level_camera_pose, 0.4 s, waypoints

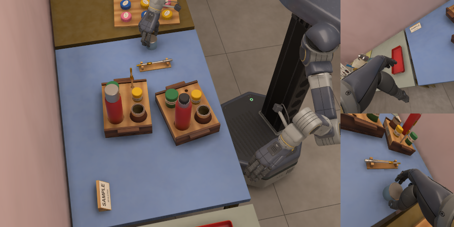R -65 1607 1466, 0 100 0, -51 0 -86, 61, tips 15 9 124, 24 86 126, 6 84 125, -10 40 66, -22 39 59. L 329 1395 711, 0 100 0, 87 0 49, 96, tips 15 12 123, 21 -106 124, 4 -106 125, -13 -107 122, -28 -104 102. Base. Camera 1657, 1 84 55, 100 -1 0
R484902617500600500449500414061t500500500i500500500m500500500r500500500l500500500 L582849428500600500587500549096t500500500i500500500m500500500r500500500l500500500 B500500500

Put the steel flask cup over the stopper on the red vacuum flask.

R484903617500600500449500414046t500507500i500492500m500492500
